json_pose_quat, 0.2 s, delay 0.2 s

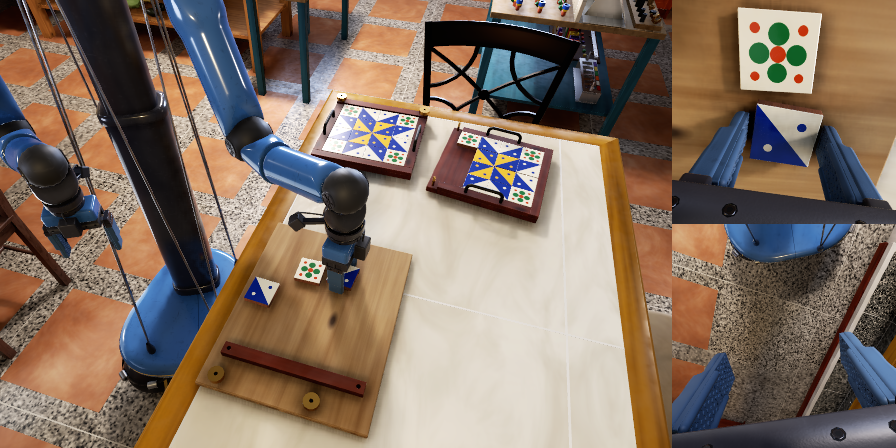R 312 -68 1022, 0 0 -100, 0 100 0, 94. L 508 434 1046, 0 0 -100, -82 57 0, 61. Base. Camera 1035 302 1793, -65 14 -74, 21 98 1
{"right": {"position": [0.312, -0.068, 1.022], "rotation": [0.000, 0.000, 1.000, 0.000], "gripper": 0.094}, "left": {"position": [0.508, 0.434, 1.046], "rotation": [0.001, -0.465, 0.885, -0.001], "gripper": 0.061}, "base": [0.000, 0.000, 0.000]}

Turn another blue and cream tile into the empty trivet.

{"left": {"position": [0.509, 0.434, 1.046], "gripper": 0.045}}
